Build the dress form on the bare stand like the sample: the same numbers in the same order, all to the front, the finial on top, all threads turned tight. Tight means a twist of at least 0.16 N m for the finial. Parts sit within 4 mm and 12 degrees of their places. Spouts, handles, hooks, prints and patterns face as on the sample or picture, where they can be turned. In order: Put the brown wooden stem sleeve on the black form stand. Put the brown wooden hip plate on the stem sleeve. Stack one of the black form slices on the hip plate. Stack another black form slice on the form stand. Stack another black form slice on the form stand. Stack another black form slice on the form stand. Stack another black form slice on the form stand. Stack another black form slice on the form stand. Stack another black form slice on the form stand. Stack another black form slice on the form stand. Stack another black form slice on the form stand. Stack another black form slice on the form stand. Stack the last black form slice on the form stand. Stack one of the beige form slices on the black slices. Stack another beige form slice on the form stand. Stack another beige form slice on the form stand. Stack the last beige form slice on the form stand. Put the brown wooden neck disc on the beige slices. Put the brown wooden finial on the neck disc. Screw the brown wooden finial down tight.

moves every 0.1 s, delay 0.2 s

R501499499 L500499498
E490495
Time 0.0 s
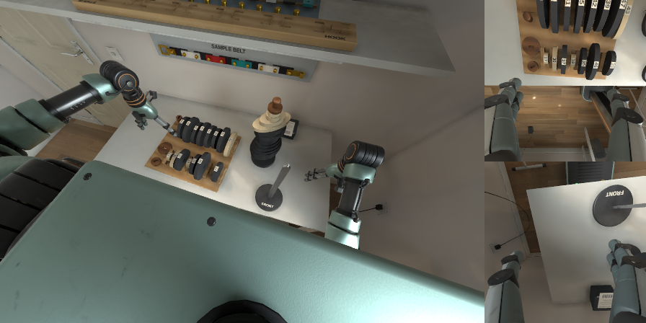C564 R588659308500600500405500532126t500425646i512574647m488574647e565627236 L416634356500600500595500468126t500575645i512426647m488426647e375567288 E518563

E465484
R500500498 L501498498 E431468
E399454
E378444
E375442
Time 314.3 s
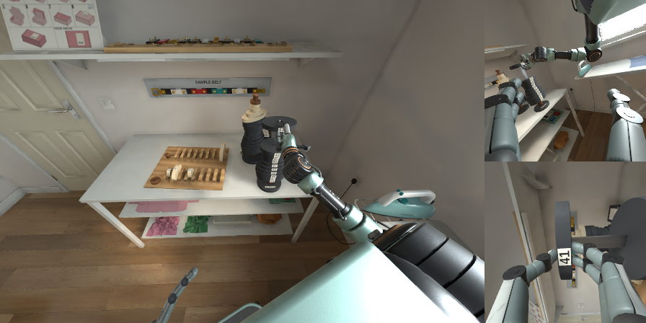C543 R544593400497499600499600501016t500482644i512515646m488515646e597616286 L482618262583495556553540425126t500575645i512426647m488426647e462611156 E474543

R500526498
R500522498
R499516499
R499511499
R500506499
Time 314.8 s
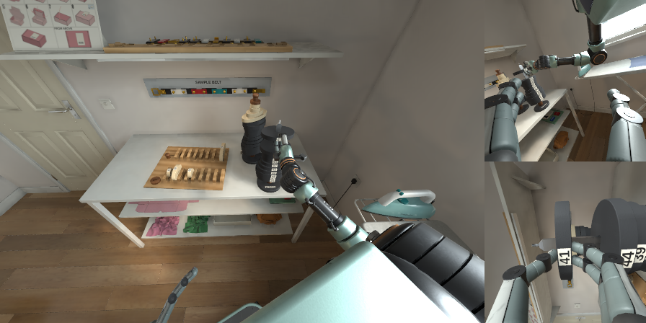C543 R544605400497499600499600501016t500482644i512515646m488515646e593621280 L482618262583495556553540425126t500575645i512426647m488426647e462611156 E474543

hold
hold
hold
Rt500514495i500488496m500489497
Rt500501500i500499500m500499500
R500500495t500498500i500501500m500501500
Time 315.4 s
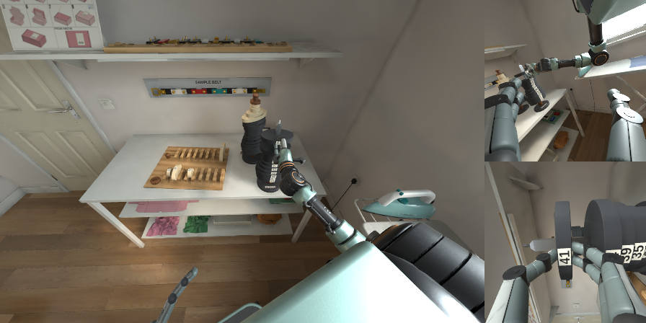C543 R544609400497499600499600501016t500482644i512515646m488515646e591622278 L482618262583495556553540425126t500575645i512426647m488426647e462611156 E474543

R500502491t500498500i500503500m500503500
R500505489t500498499i500503499m500503499
R500506489
R500506490i500501500
R500506490t500501500
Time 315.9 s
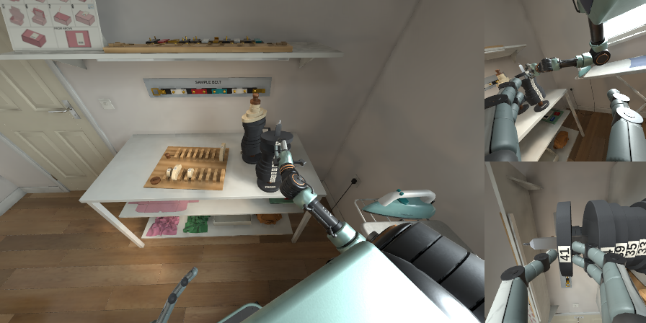C543 R544610397497499600499600501022t500479645i512518646m488518646e592622276 L482618262583495556553540425126t500575645i512426647m488426647e462611156 E474543

R500507491t500501500i500501500m500501500
R499507491t500499501i500502501m500502501
R499509492t500498501i500503500
R500508492m500502501
R500502484
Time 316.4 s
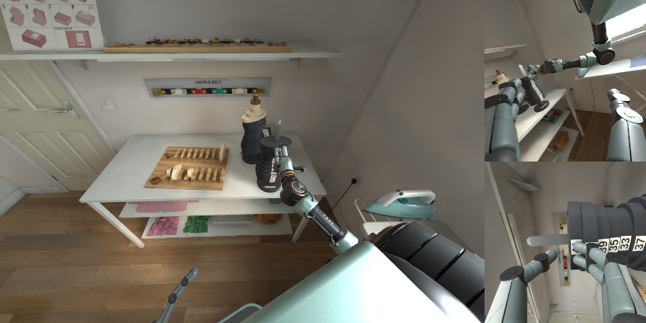C543 R544614393497499600499600501024t500479644i512520646m488520646e592623271 L482618262583495556553540425126t500575645i512426647m488426647e462611156 E474543

R500496475500501500500t500499500i500501500
R502492468499502502500m500501500
R504490467498504505500
R506492473497507509500
R508496482495510512500
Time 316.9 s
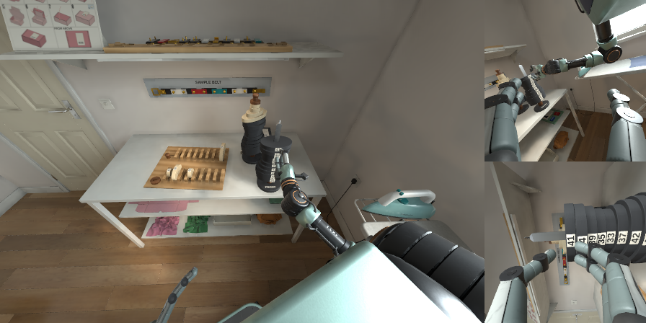C543 R544615383499500600498600500028t500477645i512522646m488522647e594623263 L482618262583495556553540425126t500575645i512426647m488426647e462611156 E474543

R508500489494511514500
R507503492493511515500
R506506493493511515500
R504508494492510514500
R502511494491510514500
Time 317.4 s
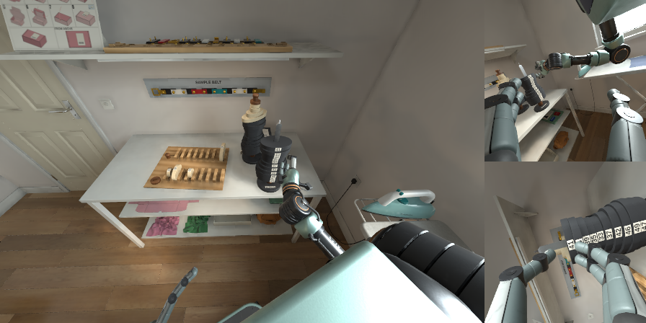C543 R549614373514511598475597493028t500477645i512522646m488522647e589625256 L482618262583495556553540425126t500575645i512426647m488426647e462611156 E474543

R499513495491509514500
R496515496491508515500
R494516497490508515500
R491517497489507515500
R487518498488507515500
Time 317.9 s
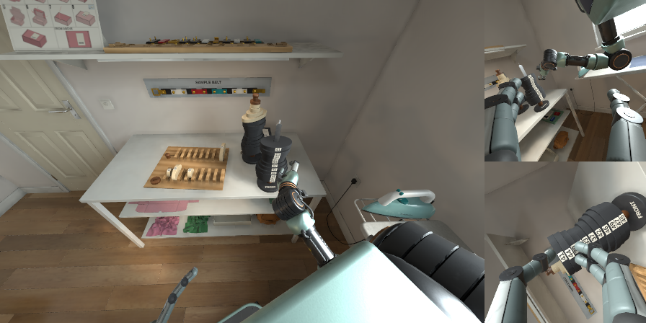C543 R550621371525531592450585485028t500477645i512522646m488522647e578630256 L482618262583495556553540425126t500575645i512426647m488426647e463611156 E474543

R484518499488506514500
R481518499488505514500
R478519500488505515500
R476518501487504514500
R474517502487503514500
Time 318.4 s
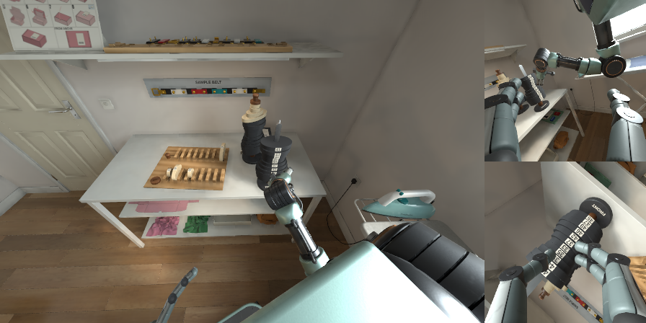C543 R542631369524556580427564477028t500477645i512522646m488522647e565633261 L482618262583495556553540425126t500575645i512426647m488426647e463611156 E474543

R471517503486503514500
R470516505486503513500
R468515506485503512500
R469513507485503511500
R472511508486502510500
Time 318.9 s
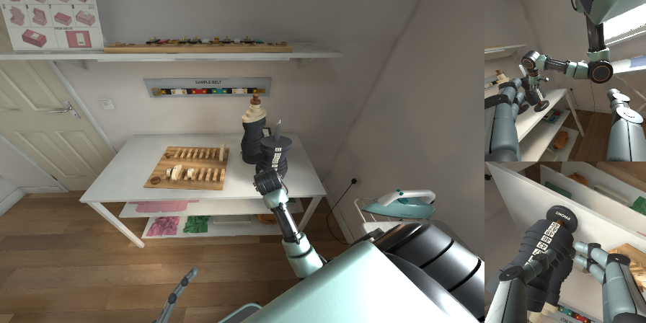C543 R528641371512578562412537470028t500477645i512522646m488522647e553633272 L482618262583495556553540425126t500575645i512426647m488426647e463611156 E474543

R479508508489502508500
R486505506492502505500
R494502503
R498500500499500501500
hold
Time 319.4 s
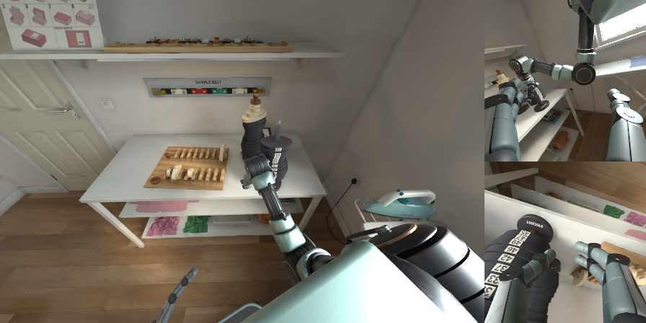C543 R514647374501590543406516468028t500477645i512522646m488522647e545630285 L482618262583495556553540425126t500575645i512426647m488426647e463611156 E474543

hold
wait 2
R501499500
R501500500
hold
hold
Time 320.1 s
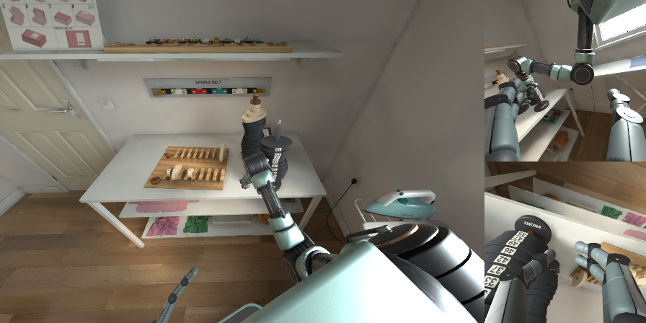C543 R514648375500591542406515468028t500477645i512522646m488522647e545630286 L482618262583495556553540425126t500575645i512426647m488426647e463611156 E474543

hold
B503500500
B510500502
B521500504
B533501505
B543501507
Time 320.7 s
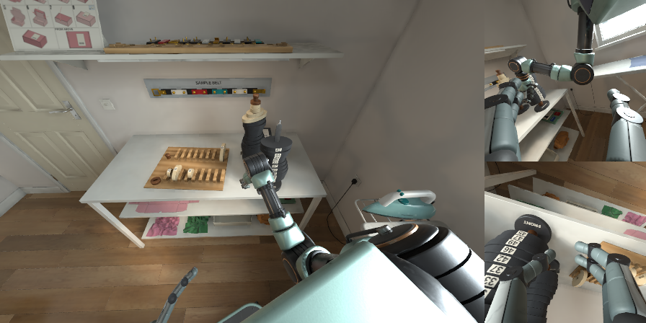C543 R514648375500591542406515468028t500477645i512522646m488522647e545630288 L482618262583495556553540425126t500575645i512426647m488426647e462611157 E474543

B552502509
B559502510
R500499500 B565502510
B568502511
B568502511
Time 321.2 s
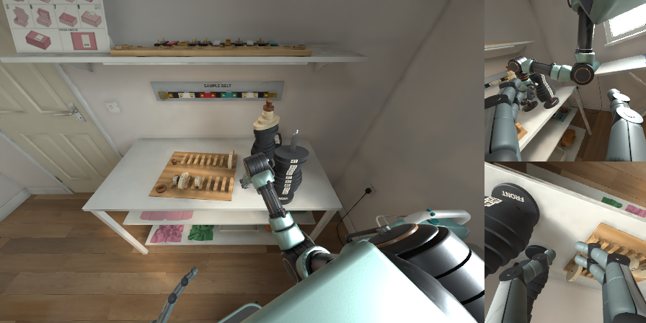C543 R514648375500591542406515468028t500477645i512522646m488522647e545630287 L482618262583495556553540425126t500575645i512426647m488426647e462611156 E474543

B567502511
B565502511
B561502510
B554501509
B546501508
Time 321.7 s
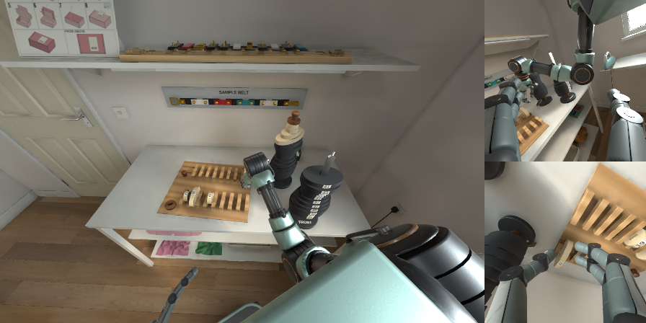C543 R514648375500591542406515468028t500477645i512522646m488522647e545630286 L482618262583495556553540425126t500575645i512426647m488426647e463611155 E474543

B534501506
B524501504
B513500502
hold
hold
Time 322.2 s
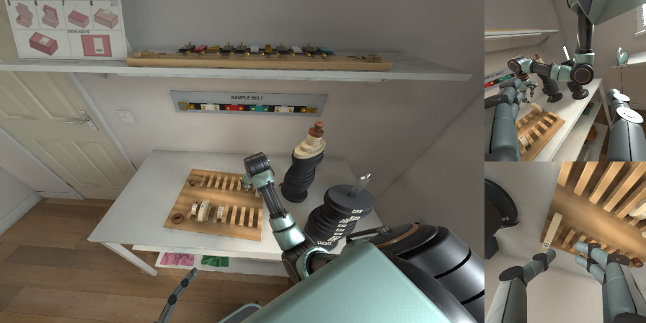C543 R514648374500591542406515468028t500477645i512522646m488522647e546630285 L483618261583495556553540425126t500575645i512426647m488426647e463610154 E474543

R497501502497501502500 B500500500
R491504507494502503500
R488506514491504503500
R489507517489506504500
R493506519487508504500
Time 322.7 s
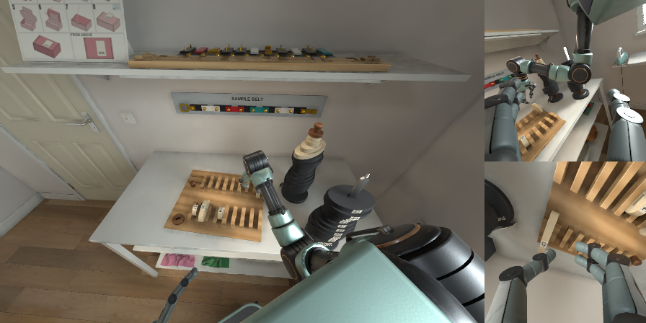C543 R513648376499592540406513469028t500477645i512522646m488522647e544629291 L482618262583495556553540425126t500575645i512426647m488426647e462611157 E474543

R500506520487509504500
R508504522488511503500
R514504523489513502500
R519503522491514501500
R524502522492515500500
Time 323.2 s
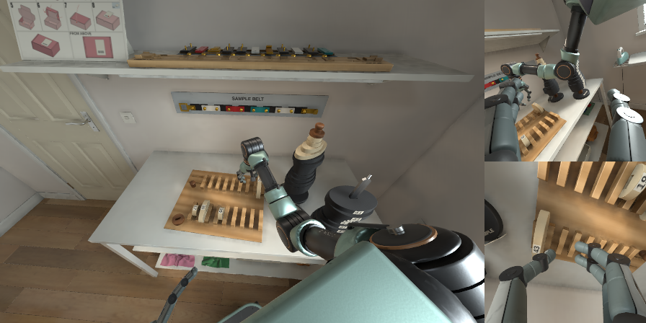C543 R511653386497599517402500483028t500477645i512522646m488522647e543619307 L482618262583495556553540425126t500575645i512426647m488426647e463611156 E474543

R526501519493514500500
R525501515495512500500
R521501511497510500500
R516500508498507500500
R508499503499503500500
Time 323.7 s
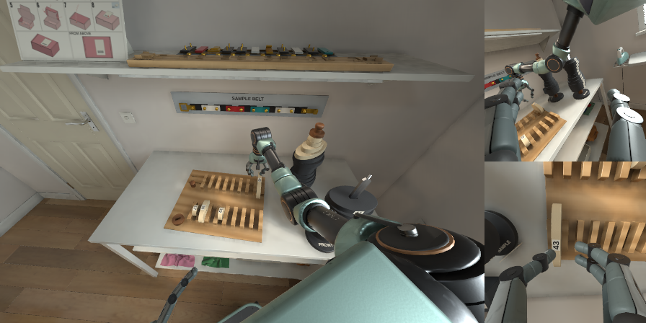C543 R522655396499600503400499508028t500477645i512522646m488522647e547608320 L482618262583495556553540425126t500575645i512426647m488426647e463611155 E474543

R503499500
hold
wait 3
R499499499
hold
hold
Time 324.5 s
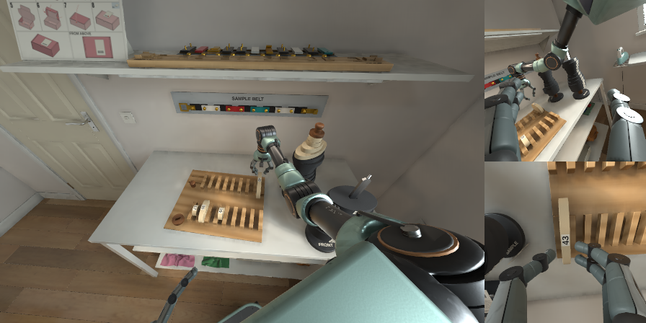C543 R527655399499600501401499514028t500477645i512522646m488522647e549606322 L482618262583495556553540425126t500575645i512426647m488426647e463611155 E474543

hold
R500509499500500499500
R500520499
R499529499
R500532499500501499500
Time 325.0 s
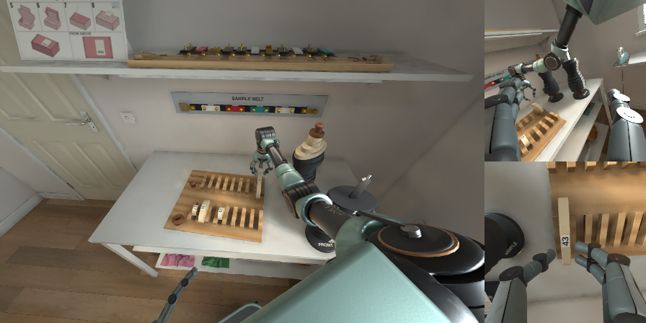C543 R526658399500600500401500514028t500477645i512522646m488522647e549606322 L482618262583495556553540425126t500575645i512426647m488426647e463611156 E474543

R500528499
R500519499500500500500
R500509499
hold
hold
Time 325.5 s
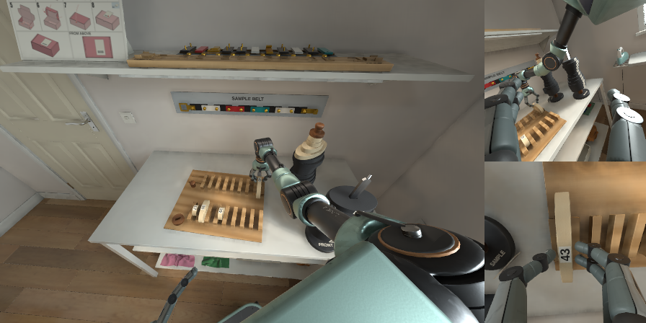C543 R526672399500600500401501515028t500477645i512522646m488522647e546605322 L482618262583495556553540425126t500575645i512426647m488426647e463611155 E474543

hold
R500500499t500504501i500496501m500494500
R500501500500499500500
R500501500t500504500i500495500
Rt500506500i500494500m500494500
Rt500501500i500494500m500497500
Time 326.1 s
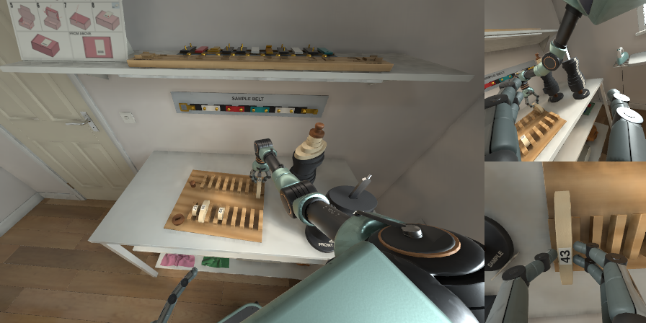C543 R526672399500600500401500514022t500480646i512520647m488518647e546605322 L482618262583495556553540425126t500575645i512426647m488426647e463611155 E474543

R501499498t500501499i500499499m500499499
Rt500512495i500492496m500491496
R501498499t500524489i500484493m500483493
R500488499t500530484i500478490m500477490
R499477500t500528485
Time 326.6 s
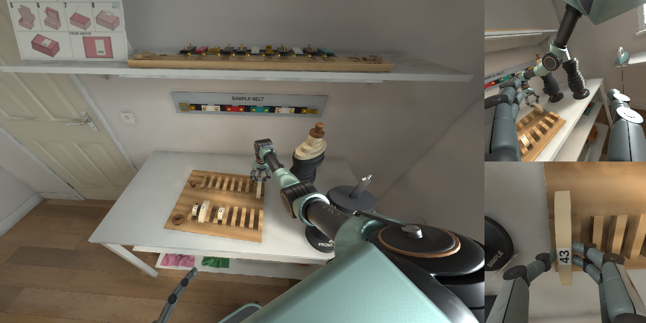C543 R527673399500600500401500514018t500482645i512516646m488516646e546605322 L482618262583495556553540425126t500575645i512426647m488426647e463611155 E474543

R497465501502499501500m500477490
R493457504504497501500
R486453509507493502500
R479454514510490502500
R476456515513488502500
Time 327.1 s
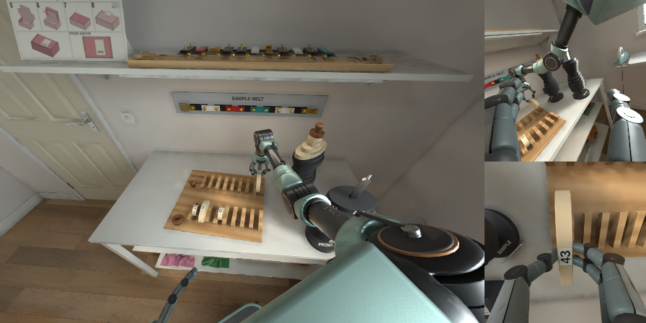C543 R524657401499600504401499511016t500483645i512516646m488516646e547606322 L482618262583495556553540425126t500575645i512426647m488426647e463611155 E474543

R476456514514487502500
R479457512514488502500
R480455512515488502500
R482457510515489501500
R484456508515489501500
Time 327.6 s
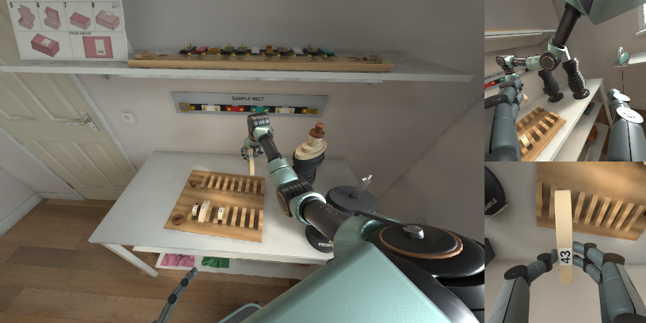C543 R513634409492596526401495488016t500483645i512516646m488516646e543604323 L482618262583495556553540425126t500575645i512426647m488426647e463611155 E474543

R486457506515490500500
R488456505516490499500
R490455504517490499500
R492457502516491498500
R494457500517492498500
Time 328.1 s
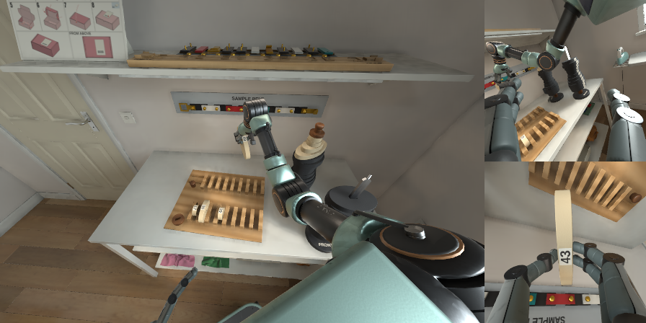C543 R505611414485585550405502468016t500483645i512516646m488516646e540604323 L482618262583495556553540425126t500575645i512426647m488426647e463611155 E474543

R496457499517492497500
R499461498516493497500
R501464497514494497500
R502473497511496497500
R502479497509497498500
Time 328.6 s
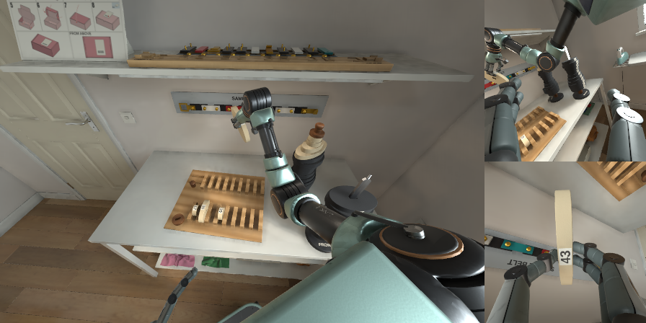C543 R502589415480568571411517458016t500484645i512516646m488516646e539604322 L482618262583495556553540425126t500575645i512426647m488426647e463611155 E474543

R500490498
R500495499
hold
hold
R501499498
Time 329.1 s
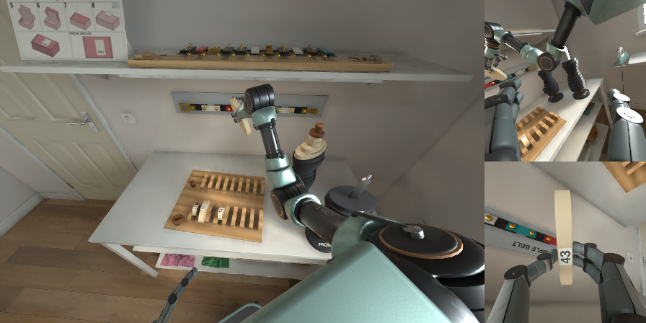C543 R502582414479561576413524457016t500484645i512516646m488516646e539605321 L482618262583495556553540425126t500575645i512426647m488426647e463611155 E474543

R501499498 B495500499
B484500497
B472499495
R503495494501500500500 B461499493
B451499492
B444499490
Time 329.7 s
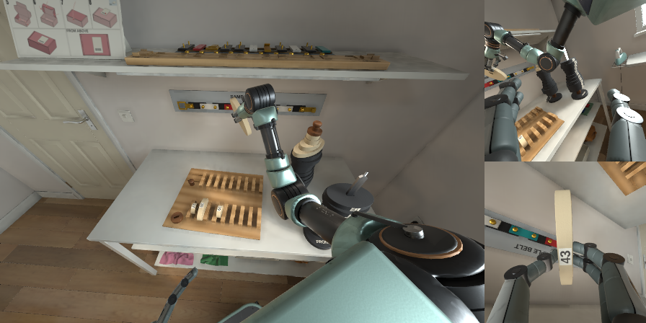C544 R503583413479562576413524456016t500484645i512516646m488516646e540605319 L483618261583495556553539425126t500575645i512426647m488426647e464610153 E474543

R500499498 B439499489
B435499488
B433499488
B433499488
B436499488
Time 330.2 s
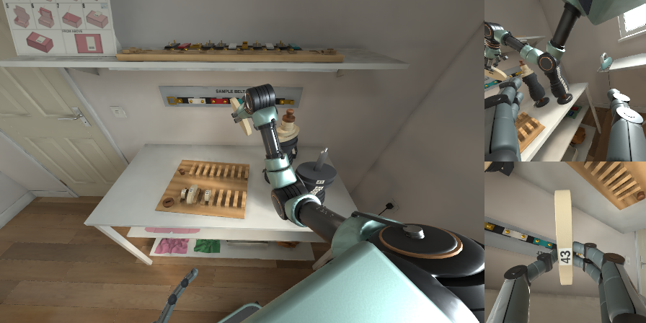C543 R503582414479561576413524457016t500484645i512516646m488516646e539605321 L482618261583495556553540425126t500575645i512426647m488426647e463611155 E474543

B439499489
B444500490
B453500492
B463499493
B473499495
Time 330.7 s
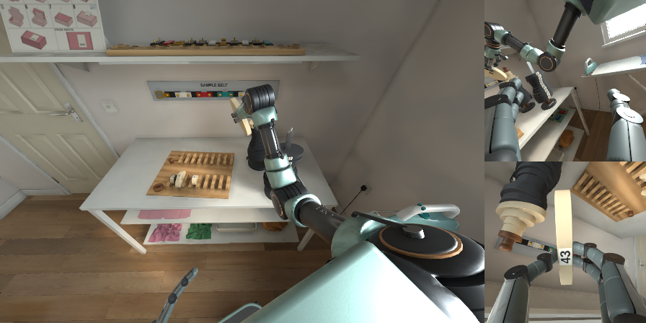C543 R502582415479561576413524457016t500484645i512516646m488516646e538605322 L482618262583495556553540425126t500575645i512426647m488426647e462611156 E474543

B484500497
hold
hold
hold
hold
